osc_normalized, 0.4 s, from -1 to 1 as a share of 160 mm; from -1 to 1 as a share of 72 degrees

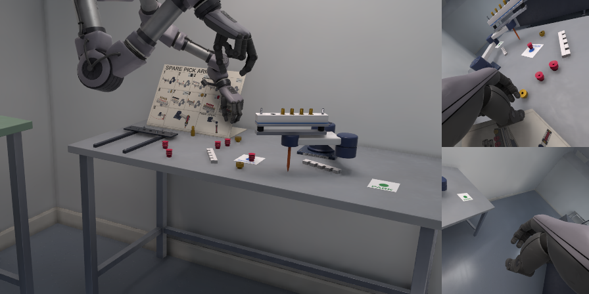R 480 -320 408, 1 0 -100, 100 -1 1, 32, tips 15 23 124, 23 71 125, 5 71 125, -11 40 66, -27 37 59. L 319 534 84, 0 0 -100, -82 57 0, 25, tips 15 -27 124, 22 -67 125, 5 -67 125, -11 -40 66, -27 -37 59. Base. Camera 691 -1491 564, -19 94 -28, 98 21 3

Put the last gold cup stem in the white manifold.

[0.000, 0.000, 0.000, 0.000, 0.000, 0.000, 0.32, 0.000, 0.000, 0.000, 0.000, 0.000, 0.000, 0.000, 0.000, 0.000, 0.000, 0.000, 0.000, 0.000, 0.000, 0.000, 0.000, 0.000, 0.000, 0.000, 0.000, 0.000, 0.48, 0.000, 0.000, 0.000, 0.000, 0.000, 0.000, 0.000, 0.000, 0.000, 0.000, 0.000, 0.000, 0.000, 0.000, 0.000, -0.152, -0.015, 0.000]
